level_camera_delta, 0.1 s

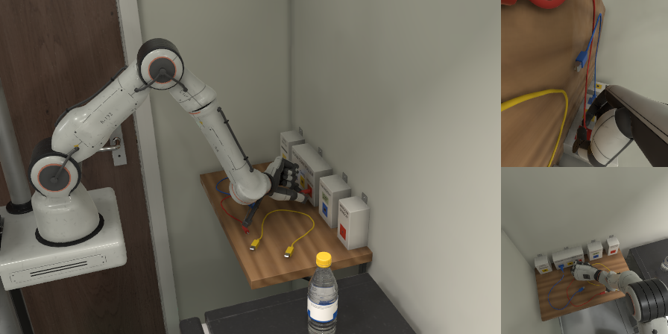R 132 900 1493, 85 46 26, -30 0 95, 0, tips 29 50 155, 27 76 155, 9 64 90, -14 60 80, -31 59 72. Base. Camera 936, -2 47 88, 100 4 0

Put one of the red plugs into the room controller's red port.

R513498501501500499500t501536478i507470478m500501499r500501499l501500500 B500500500
